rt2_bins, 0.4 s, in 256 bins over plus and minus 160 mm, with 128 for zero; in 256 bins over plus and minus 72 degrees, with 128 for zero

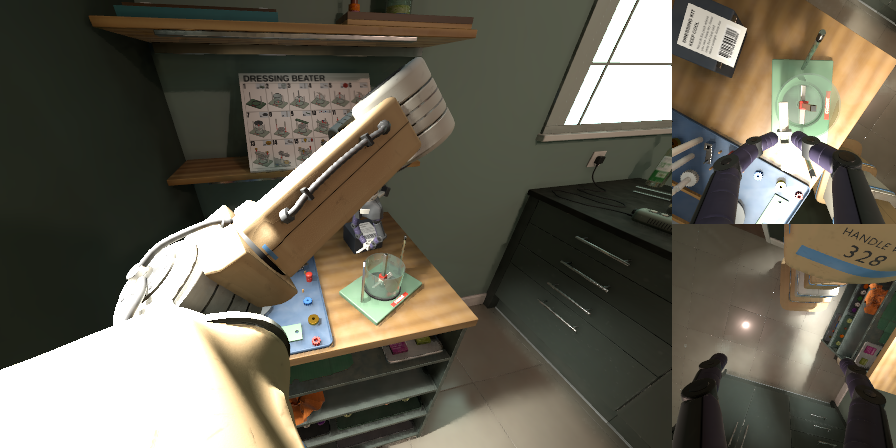R 256 -203 426, 0 0 -100, 0 100 0, 126, tips 0 -74 146, 0 74 147. L 407 515 180, 16 5 -99, 28 -96 -1, 14, tips 0 16 146, 0 -14 147. Base. Head 61 31. Camera 63 79 568, 42 75 -52, 87 -49 0

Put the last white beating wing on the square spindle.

0 128 128 128 128 128 128 0 128 128 128 128 128 128 148 113 121 128 128 122 254 128 128 128 128 128 128 128 128 128 128 128
